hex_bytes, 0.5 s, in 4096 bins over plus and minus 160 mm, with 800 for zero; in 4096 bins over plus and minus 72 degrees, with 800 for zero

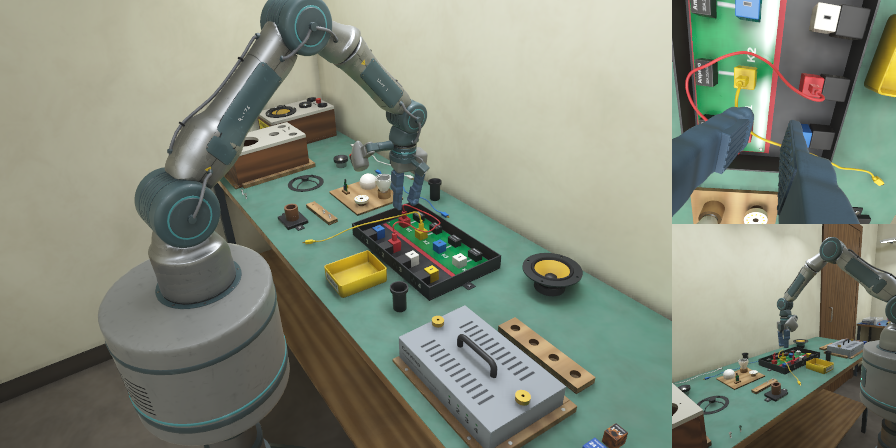R 106 661 1185, -9 99 3, -94 -8 -33, 28. Base. Camera 784, -5 51 86, 100 10 0

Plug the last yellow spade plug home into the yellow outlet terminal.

6CCABA87567B899ACDA46800800800
